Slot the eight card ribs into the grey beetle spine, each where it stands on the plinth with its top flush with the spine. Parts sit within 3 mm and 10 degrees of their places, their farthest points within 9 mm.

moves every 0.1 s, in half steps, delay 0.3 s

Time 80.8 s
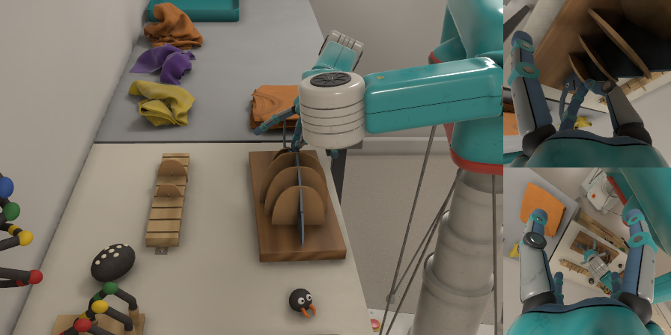C533 R570566537500600500482500402126t500427623i572500623m500572623r428500623e574536605 L522653500466594498506500400000t500504622i587500616m500495623r413500616e527596430

L445456498m500491501r494500495
L415468499501502498500t500505500r496500497
L399484499500502496500
L397494498500502496500
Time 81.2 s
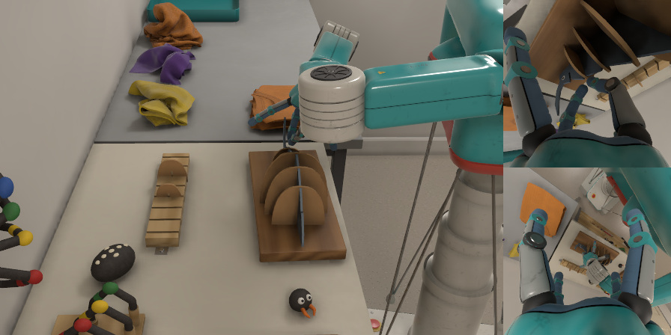C533 R570566537500600500482500402126t500427623i572500623m500572623r428500623e574536605 L517646500466594498506500400010t500512623i594500611m500489622r406500611e527592429

L397502498
L397508498501502498500
L397514498500504496500
L398518496
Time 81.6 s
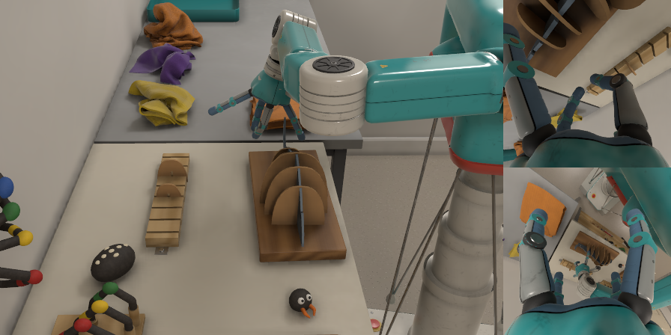C533 R570566537500600500482500402126t500427623i572500623m500572623r428500623e574536605 L495644500469595498505500400017t500515623i596500609m500485623r403500608e527590430

L403522497501502498500
L406528498501502498500
L423534500
L444538500
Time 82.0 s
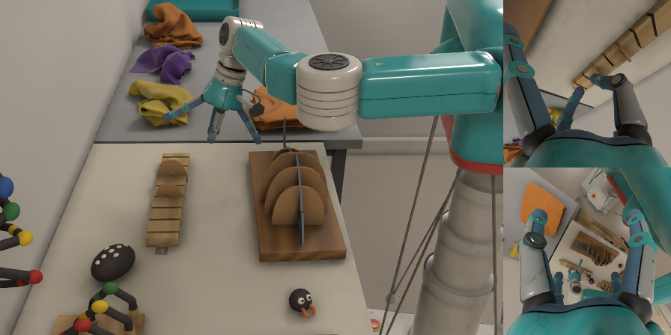C533 R570566537500600500482500402126t500427623i572500623m500572623r428500623e574536605 L473648500472596499503500400017t500515623i596500609m500485623r404500608e526593440

L469540499499500502500
L489540499
L500530500
L501514498
